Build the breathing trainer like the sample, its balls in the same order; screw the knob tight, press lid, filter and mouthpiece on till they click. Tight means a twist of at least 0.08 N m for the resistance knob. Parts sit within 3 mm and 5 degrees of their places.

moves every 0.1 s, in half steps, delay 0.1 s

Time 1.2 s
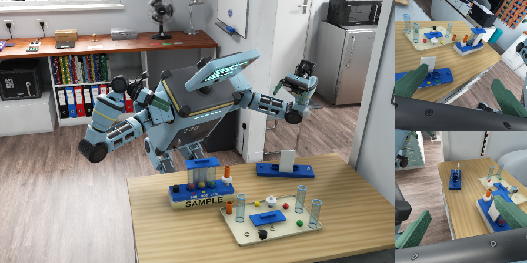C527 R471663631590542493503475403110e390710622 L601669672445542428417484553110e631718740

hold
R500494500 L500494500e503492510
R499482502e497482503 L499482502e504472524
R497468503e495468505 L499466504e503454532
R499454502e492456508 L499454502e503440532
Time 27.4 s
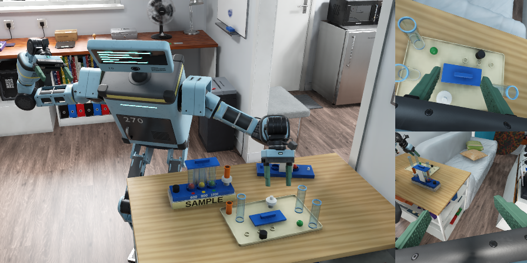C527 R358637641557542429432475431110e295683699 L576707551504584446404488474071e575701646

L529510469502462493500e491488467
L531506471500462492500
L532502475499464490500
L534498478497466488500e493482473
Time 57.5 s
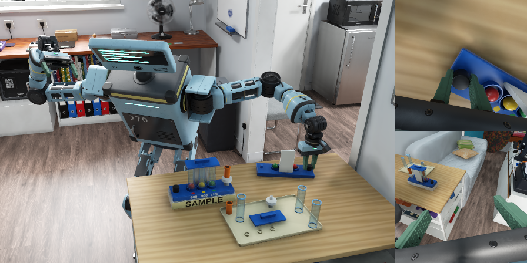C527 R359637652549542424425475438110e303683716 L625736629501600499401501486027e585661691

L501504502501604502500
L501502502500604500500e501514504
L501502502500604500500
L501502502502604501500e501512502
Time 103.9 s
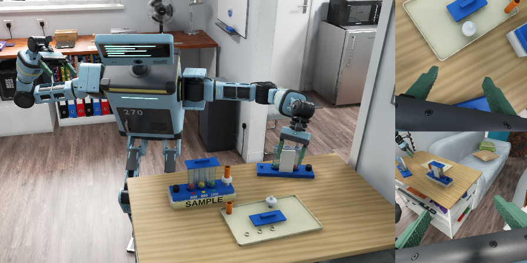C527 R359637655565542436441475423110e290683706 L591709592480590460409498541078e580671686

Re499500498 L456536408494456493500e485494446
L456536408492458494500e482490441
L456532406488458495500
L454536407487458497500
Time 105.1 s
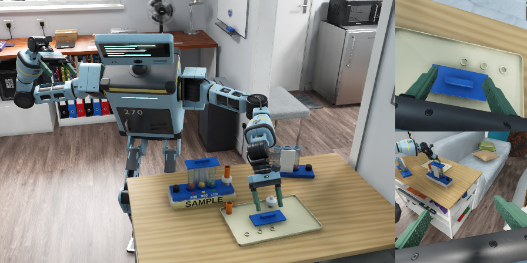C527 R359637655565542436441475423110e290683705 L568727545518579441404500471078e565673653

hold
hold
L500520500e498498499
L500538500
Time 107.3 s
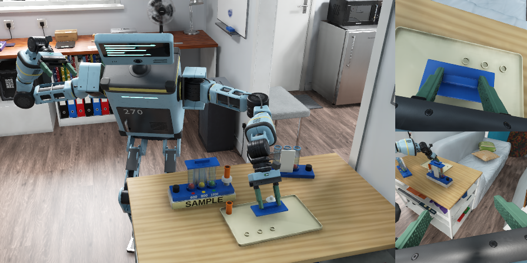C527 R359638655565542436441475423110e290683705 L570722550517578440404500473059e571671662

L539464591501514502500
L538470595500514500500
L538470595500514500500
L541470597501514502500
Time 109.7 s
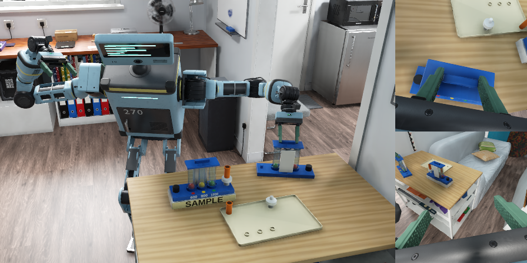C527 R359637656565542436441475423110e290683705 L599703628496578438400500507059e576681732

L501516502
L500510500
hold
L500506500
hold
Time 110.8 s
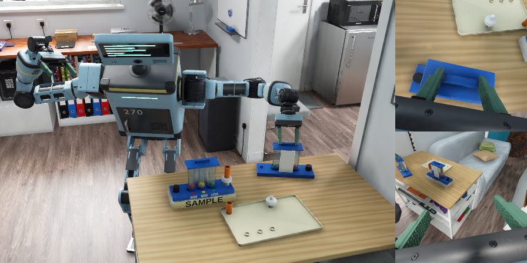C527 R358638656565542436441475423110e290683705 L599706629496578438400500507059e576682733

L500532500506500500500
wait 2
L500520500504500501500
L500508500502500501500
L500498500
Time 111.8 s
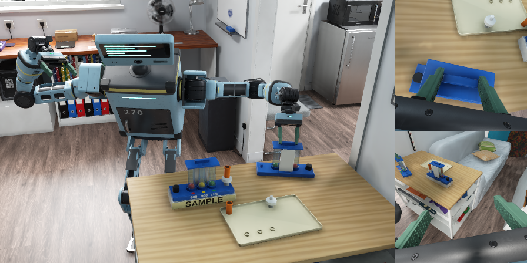C527 R359637655565542436441475423110e290683706 L599705629496579438400500507059e576682732

hold
L500504500
L498510501500500500510
L498508501500500500509
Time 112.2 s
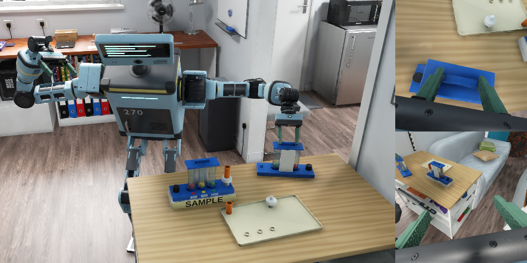C527 R359637655565542436441475423110e290683706 L599705629496579438400500507059e576682732

hold
hold
hold
L500502500
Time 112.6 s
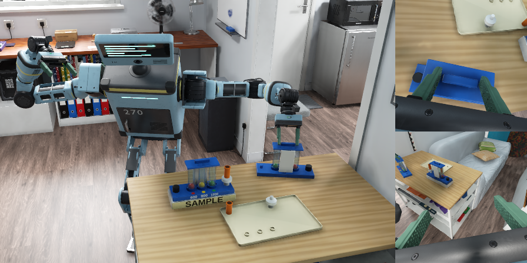C527 R359637655565542436441475423110e290683706 L599706629496578438400500507068e576682733

L500498500
L500476500
L499456496
L488466470500494500500
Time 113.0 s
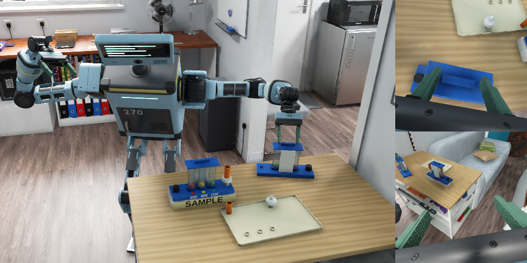C527 R359637655565542436441475423110e290683706 L599701628496578438400500507068e576681731

L478488442502486499500e516488452
L471512423504482501500
L467530416504480501492
L465538416502480499500
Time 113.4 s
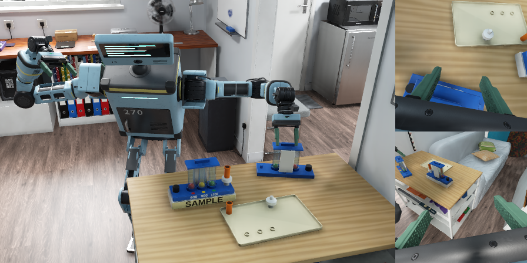C527 R359637655565542436441475423110e290683706 L594701615502580440400499497068e579678723

L465538416502480499500
L467538416502480501500
L467538416504480501500
L467538418504480499500
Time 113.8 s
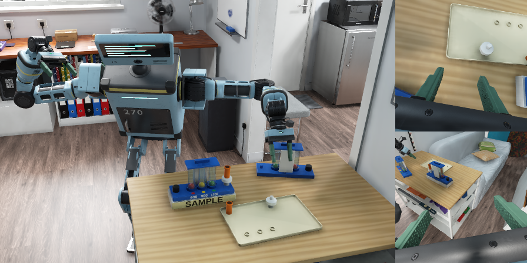C527 R359637656565542436441475423110e290683706 L587710597510581443402499481060e582673707

L465538418502480499500
L465538418502480501500
L467536418502480501500
L470532427502484499500
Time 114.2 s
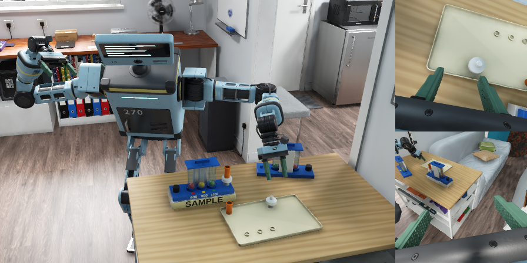C527 R359637656565542436441475423110e290683706 L580718579518583447406499467060e580672687

L476526440502486499500e477496430
L483518459502490499500e481490447
L489510474500494500500e487494466
L495506489e494500485
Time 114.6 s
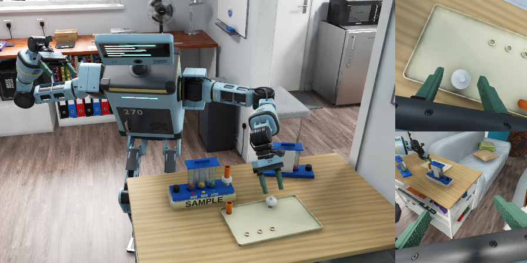C527 R359638655565542436441475423110e290683705 L575724567522584450409500459060e575671670

Le498500494
hold
hold
L500520500
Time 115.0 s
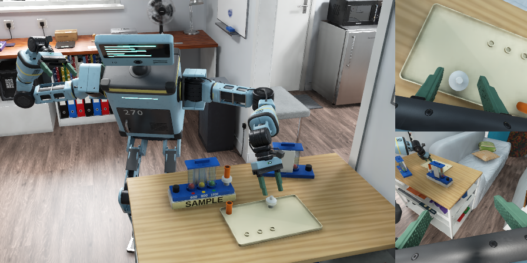C527 R359637655565542436441475423110e290683706 L574724566523584450409499458060e575671669

L500540500
L500548500
L500544500
L500534500
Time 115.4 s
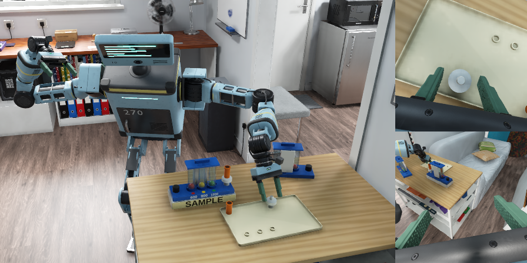C527 R359637655565542436441475423110e290683706 L574732566522584450409499458060e574672668

L500522500
L500512500
hold
hold
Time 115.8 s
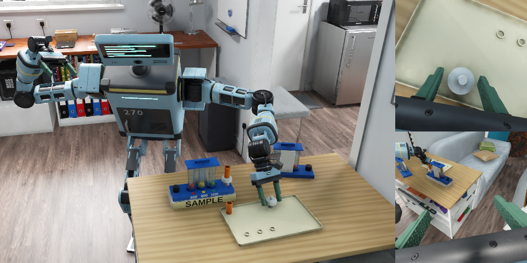C527 R359637655565542436441475423110e290683706 L574736566523584450409499458060e574674667

L500500500500500500469
hold
hold
hold
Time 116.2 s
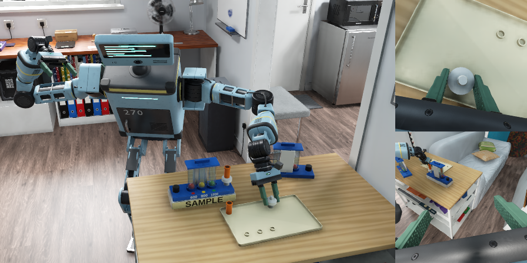C527 R359637655565542436441475423110e290683706 L574736566523584450409499458041e574674667

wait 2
L500492500
L499482502
L491466513
L481452528500502500500
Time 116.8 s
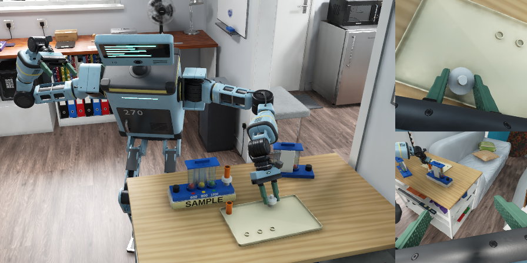C527 R359637655565542436441475423110e290683706 L574735566523584450409499458041e574673668

L466442549500504500500
L454440568500506500500
L454444583500508500500
L462454591500508500500
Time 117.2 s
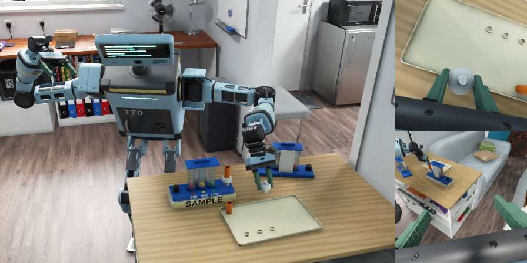C527 R359637655565542436441475423110e290683706 L566721578521583449408499461041e579672681

L473468600500506500500
L484482608502506501500
L497496611502508501500
Re500502500 L509506609500508500500e499516618
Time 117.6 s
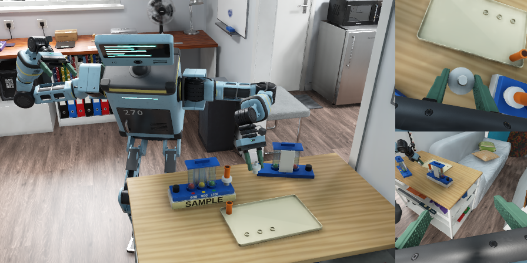C527 R359637655565542436441475423110e290683706 L561715597519583448406500465041e582673696

L526520605500508500500e488520625
L539532597501508502500e480518624
L545538583502506501500e475512608
L546534564502506499500e475508583
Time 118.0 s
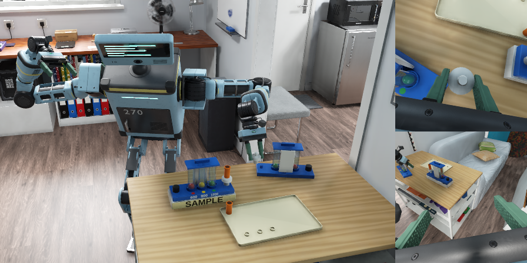C527 R359638656565542436441475423110e290683706 L567720622515583447404499471041e578677728

L537526544
L523518525500502500500
L511510511
hold
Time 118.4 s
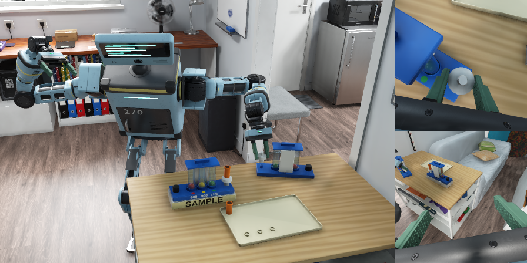C527 R359637656565542436441475423110e290683706 L574725631514583447403500474041e574677737

hold
hold
hold
L499512498501500502500
L499522496
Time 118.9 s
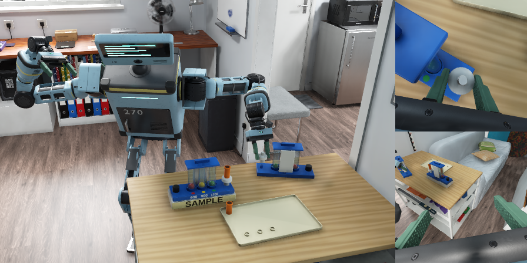C527 R359637655565542436441475423110e290683706 L574725631514583447403500474041e574677737

L499526496
L499524498
L500520500
L500516500
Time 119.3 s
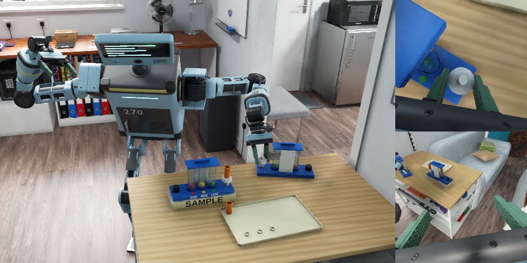C527 R359637656565542436441475423110e290683706 L574731630514584447403499474041e575677736

L500508500
hold
hold
L500508500
L501516502502500501500
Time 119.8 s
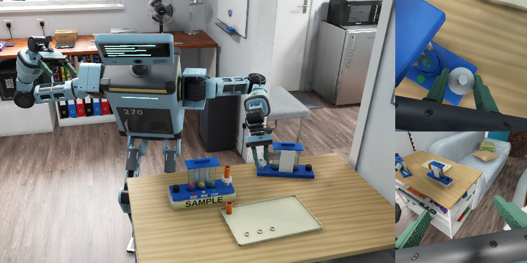C527 R359637655565542436441475423110e290683706 L574732630514583447403499474041e575677735

L501522502
L501526502507500502500e504504493
L501528502e504506491
L501532502
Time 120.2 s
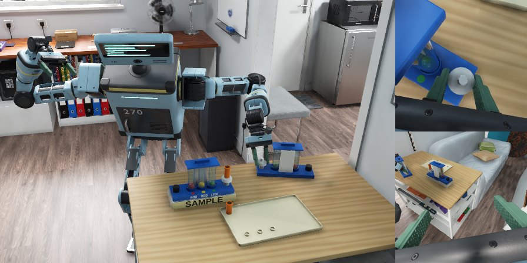C527 R358638656565542436441475423110e290683706 L574733630514583446403500474041e575677736

hold
L501530502
L500518500505500503500
L500506500
L500498500502500501500
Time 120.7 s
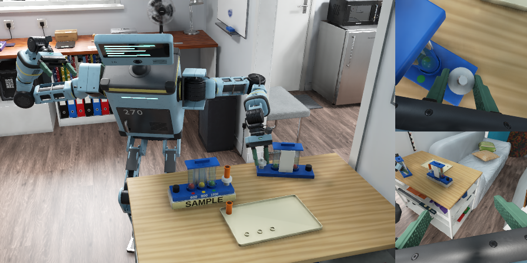C527 R358638656565542436441475423110e290683706 L574732630514583446403500474041e575678736

L500490500
hold
hold
hold
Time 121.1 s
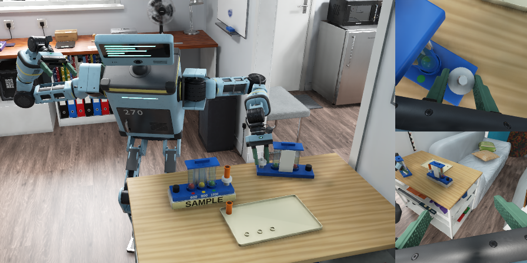C527 R359637655565542436441475423110e290683706 L574732630513584447403499474041e575677736

hold
L500502500
L500508500499500498510
hold
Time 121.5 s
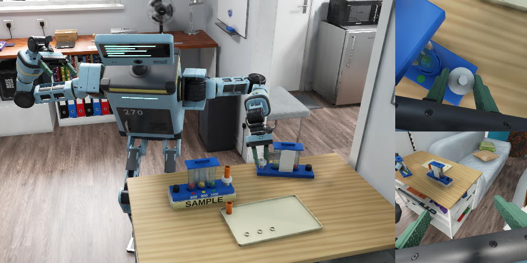C527 R359637656565542436441475423110e290683706 L574732630513584447403499474049e575677735

hold
hold
L500498500
L500476500
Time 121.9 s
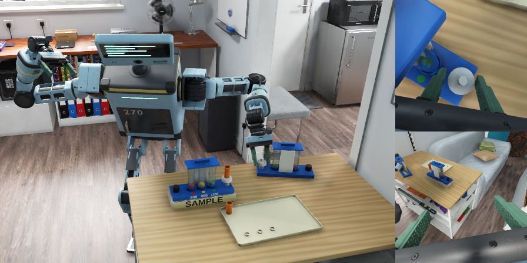C527 R359637655565542436441475423110e290683706 L574732630514584447403499474051e575677735

L498450494500502500500e499500498
L484436473500508500500e508498477
L469434446500514500500e522498444
L459444426500520500500
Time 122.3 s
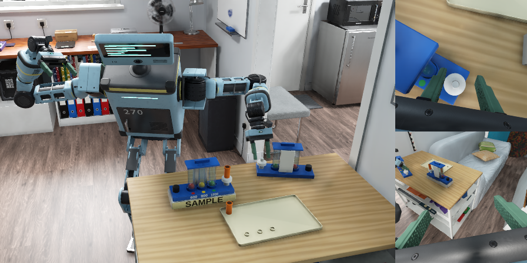C527 R359637656565542436441475423110e290683706 L572721626511584446402499478051e576677734

L455454419500522500493
L452456416500524500500
L450458414500522500500
L449466412498522501500
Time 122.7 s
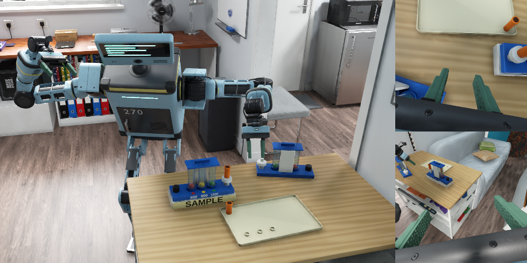C527 R359637655565542436441475423110e290683706 L562711609502584445400499495044e581674715

L449474412498524501500
L449482410500524500500
L449492410500524500500
L449504410498524501500
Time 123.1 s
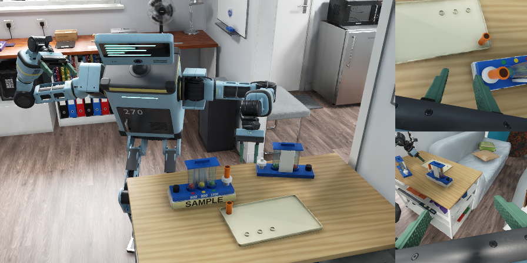C527 R359637655565542436441475423110e290683706 L549706586491584446401499515044e580670688

L448510408498524501500
L449516410498524499500e471492408
L449520412498524499500e466490414
L454520423498520501500
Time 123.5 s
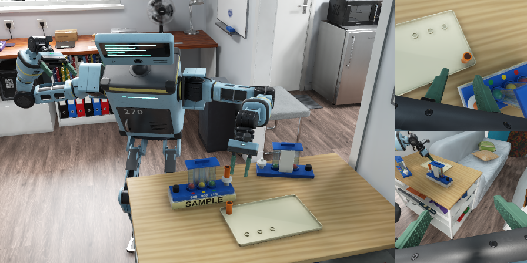C527 R359637655565542436441475423110e290683706 L539708569483583448405499531044e576669672

L462518436500516500500
L475512453500512500500
L484508471498508501500
L492504488
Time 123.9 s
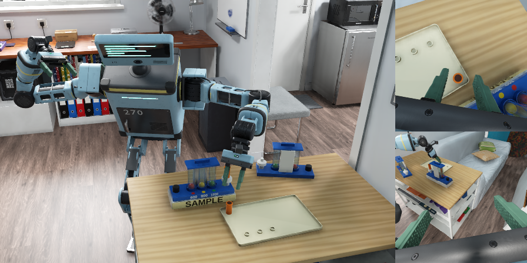C527 R359637655565542436441475423110e290683706 L532712556476583450409499542044e568669657

hold
hold
L502524499
L500552500
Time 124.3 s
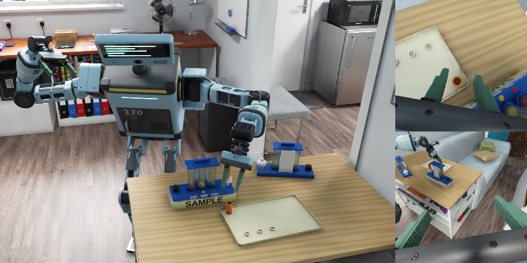C527 R359637656565542436441475423110e290683706 L531712555476583449409499542044e568669656

L501572502501500498500
L501578502
L501570502
L501556502
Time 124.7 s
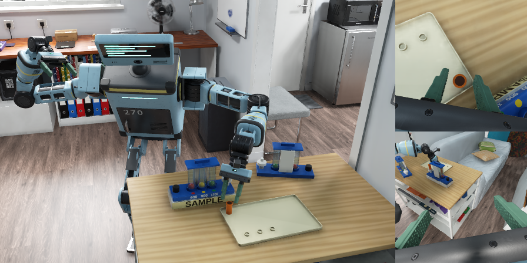C527 R359637655565542436441475423110e290683706 L531728555477584450409500542044e567674656

L501542502
L500530500
L500514500
hold
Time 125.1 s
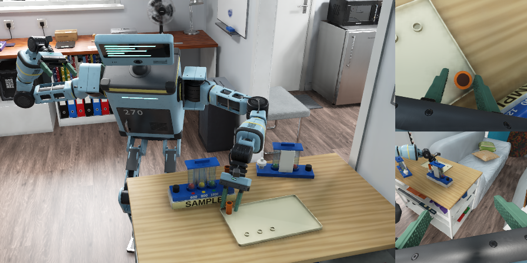C527 R359637655565542436441475423110e290683706 L532736555477583450409500542044e567677655

hold
L500500500500500500469
hold
hold
hold
